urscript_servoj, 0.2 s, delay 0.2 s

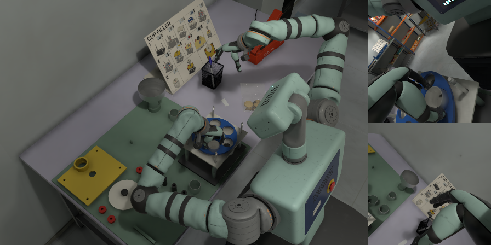R joints 150 93 -104 123 -111 90 -147, 475 -240 1096, 0 0 -100, 100 0 0, 81, tips 13 -10 103, 18 89 104, 3 90 105. L joints 81 37 -47 115 130 -97 0, 371 -20 916, 1 1 -100, 50 87 1, 27, tips 12 -12 104, 13 -66 105, 5 -37 53. Torso joints 149. Base. Camera -29 643 1993, 40 -49 -78, -78 -62 -1
servoj([2.6264, 1.6177, -1.8221, 2.1450, -1.9433, 1.5674, -2.5645]) # right
rq_move(0) # right
set_thumb([0.013, -0.010, 0.103]) # right
set_index([0.018, 0.089, 0.104]) # right
set_middle([0.003, 0.090, 0.105]) # right
servoj([1.4168, 0.6462, -0.8265, 2.0034, 2.2687, -1.6950, 0.0004]) # left
rq_move(171) # left
set_thumb([0.012, -0.012, 0.104]) # left
set_index([0.013, -0.066, 0.105]) # left
set_middle([0.005, -0.037, 0.053]) # left
set_torso([0.149])
set_base([0.000, 0.000, 0.0000])

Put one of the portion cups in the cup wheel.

servoj([1.4161, 0.6462, -0.8267, 2.0038, 2.2677, -1.6947, 0.0005]) # left
rq_move(133) # left
set_thumb([0.012, -0.005, 0.104]) # left
set_index([0.013, -0.074, 0.105]) # left
set_middle([0.005, -0.036, 0.059]) # left
set_base([0.000, 0.000, -0.0001])
